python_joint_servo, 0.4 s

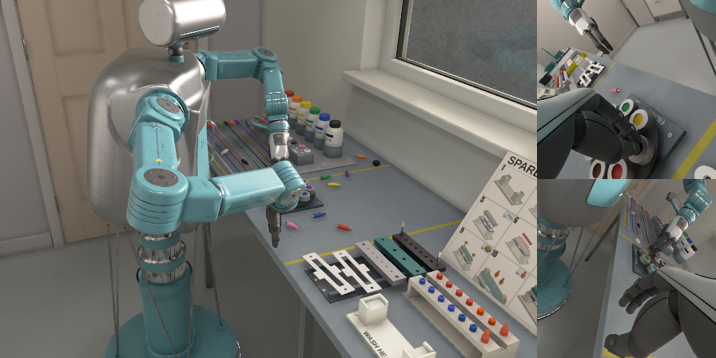R joints 67 84 -72 126 110 -58 -59, 339 -268 72, 0 0 -100, 0 100 0, 42, tips 15 18 124, 24 75 125, 7 75 125. L joints 93 47 -104 131 68 -43 9, 349 70 53, 0 1 -100, -17 99 1, 0, tips 14 -39 124, 22 -46 124, 6 -48 124. Torso joints 263. Base. Camera 313 -1271 725, 1 89 -45, 100 0 1
right.servo_j([1.178, 1.461, -1.261, 2.201, 1.927, -1.006, -1.027])
right.gripper.move(0.042)
right.move_thumb(0.015, 0.018, 0.124)
right.move_index(0.024, 0.075, 0.125)
right.move_middle(0.007, 0.075, 0.125)
left.servo_j([1.618, 0.827, -1.811, 2.295, 1.194, -0.748, 0.154])
left.gripper.move(0.000)
left.move_thumb(0.014, -0.039, 0.124)
left.move_index(0.022, -0.046, 0.124)
left.move_middle(0.006, -0.048, 0.124)
torso.move(0.263)
base.move(0.000, 0.000, 0.000)

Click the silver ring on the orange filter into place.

right.servo_j([1.180, 1.461, -1.260, 2.200, 1.928, -1.008, -1.026])
right.move_middle(0.007, 0.076, 0.125)
left.servo_j([1.642, 0.862, -1.771, 2.294, 1.195, -0.799, 0.258])
left.move_thumb(0.014, -0.044, 0.123)
left.move_index(0.023, -0.048, 0.125)
